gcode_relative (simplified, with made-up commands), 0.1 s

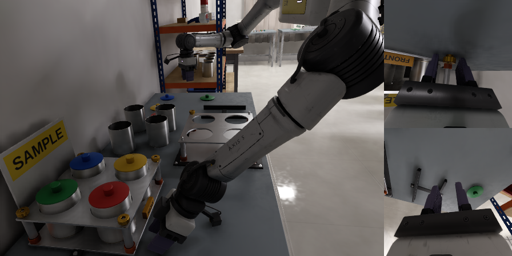R 461 -315 179, 0 0 -100, 47 -88 0, 32. L 523 515 23, 61 7 -79, -11 99 0, 39. Base. Camera 421 908 471, 3 -91 -42, -100 0 -5

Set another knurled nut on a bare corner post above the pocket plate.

T2 G91 G1 X0.1 Y0.3 Z0.0 A0.0 B0.0 C0.0 S14.7
